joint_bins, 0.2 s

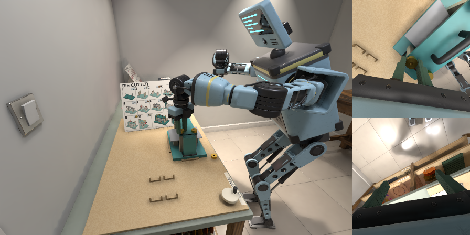R joints 107 46 -57 127 -79 114 -98, 382 -203 1041, 0 0 -100, 0 100 0, 110. L joints 123 45 -93 72 95 -93 165, 601 353 984, 0 -1 -100, -67 -75 1, 25. Torso joints 409. Base. Camera 540 996 1359, 12 -89 -43, -99 -12 -3

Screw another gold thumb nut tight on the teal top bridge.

128 128 128 128 128 128 128 255 128 128 128 131 128 128 130 31 128 128 128 128
